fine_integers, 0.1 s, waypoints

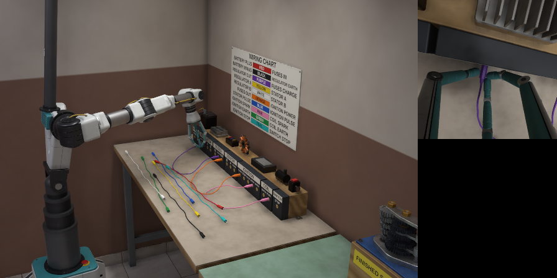R 799 55 54, 21 -12 -97, -38 -93 3, 11, tips 0 -23 200, 4 2 200, -7 4 200. Base. Camera -322 -2151 997, 44 83 -34, 88 -47 0
79926,5525,5408,29840,-5779,3587,1079,0,-2280,19969,390,211,20037,-706,407,20000,0,0,0

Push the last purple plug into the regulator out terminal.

79326,5499,5548,29864,-5792,3513,242,0,-1718,19769,-452,-282,19638,98,-94,19647,-10,-5,0
